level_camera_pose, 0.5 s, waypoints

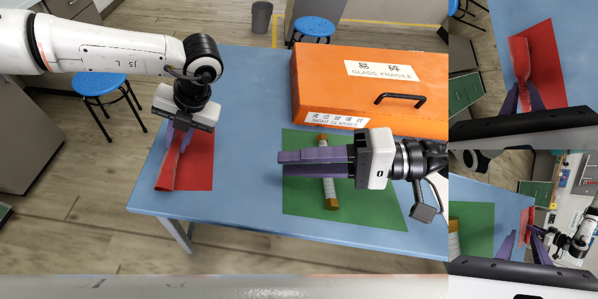R 128 367 221, -88 42 22, -42 -91 6, 39. L -124 435 320, -34 94 4, 93 34 -14, 25. Base. Head 0 55. Camera 458, 0 82 57, 100 0 0
R532592305412542522458409506039 L469609330466594504593534486025 B500500500 E500500

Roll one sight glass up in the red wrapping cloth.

L469609330466594504593534486036
